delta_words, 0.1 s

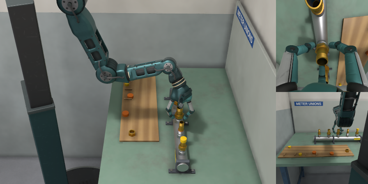R 185 1035 1224, 0 100 0, -81 0 59, 46, tips 0 -31 152, 27 16 152, -27 15 152. Base. Camera 1960, 0 60 80, 100 0 0

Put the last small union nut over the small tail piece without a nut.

R up 5 open 2t500499500i500500500m499501500 B500500500
